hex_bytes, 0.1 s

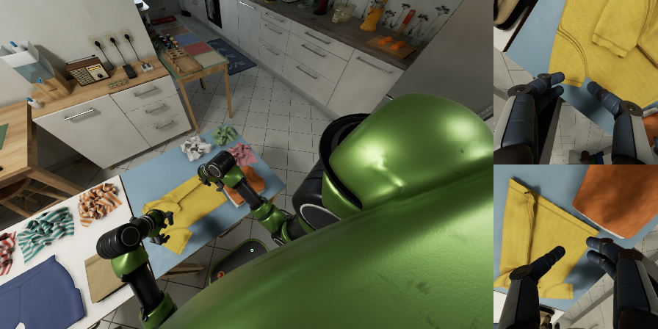R -153 702 322, 0 100 0, 95 0 -32, 32, tips 0 -25 145, 12 24 146, -12 24 146. L -318 701 128, 0 100 0, 24 0 97, 34, tips 0 26 145, 12 -25 147, -12 -25 147. Base. Camera 1637, 0 85 53, 100 0 0

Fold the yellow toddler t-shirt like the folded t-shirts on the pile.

7C782B8617FE7FF813C018008008008008008008008008007D77A28617FF7FE7CBBB4800800800800800800800800800800800800
